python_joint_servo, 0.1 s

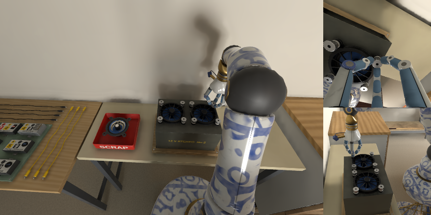R joints -1 24 -16 87 7 70 82, 536 -84 214, 0 0 -100, -12 -99 0, 19, tips 0 -17 146, 16 8 146, -15 8 146. Torso joints 486. Base. Camera 20 156 711, 69 4 -73, 5 -100 0
arm.servo_j([-0.024, 0.418, -0.275, 1.511, 0.121, 1.229, 1.423])
arm.gripper.move(0.019)
arm.move_thumb(0.000, -0.017, 0.146)
arm.move_index(0.016, 0.008, 0.146)
arm.move_middle(-0.015, 0.008, 0.146)
torso.move(0.486)
base.move(0.000, 0.000, 0.000)

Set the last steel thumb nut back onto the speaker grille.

arm.servo_j([-0.095, 0.427, -0.371, 1.513, 0.163, 1.230, 1.897])
arm.gripper.move(0.004)
arm.move_thumb(0.000, -0.007, 0.142)
arm.move_index(0.003, 0.002, 0.140)
arm.move_middle(-0.005, 0.001, 0.140)
